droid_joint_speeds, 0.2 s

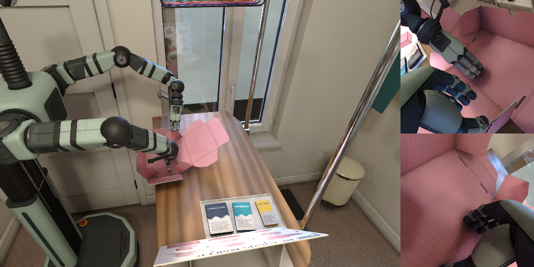R joints 98 10 34 76 -2 -25 -92, 511 -8 874, 1 1 -100, 2 100 1, 65, tips 12 1 104, 18 77 106, 3 79 105, -10 80 102. L joints 109 6 0 58 -46 -54 -62, 553 146 977, -10 15 -98, 10 98 14, 26, tips 13 -20 104, 18 -57 105, 3 -60 105, -10 -60 102. Torso joints 809. Base. Camera 491 -814 1661, 17 78 -60, 98 -20 1

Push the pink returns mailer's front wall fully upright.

[0.00, 0.00, 0.00, 0.00, 0.00, 0.00, 0.00, 0.19, -0.001, -0.005, 0.002, 0.000, 0.000, 0.000, 0.000, 0.000, 0.000, 0.000, 0.000, 0.000, -0.03, 0.00, -0.24, 0.29, 0.01, 0.39, -0.12, 0.68, 0.000, -0.006, -0.001, 0.000, 0.007, -0.001, 0.000, 0.005, -0.003, 0.000, 0.012, 0.000, 0.000, 0.000, 0.000, 0.00]
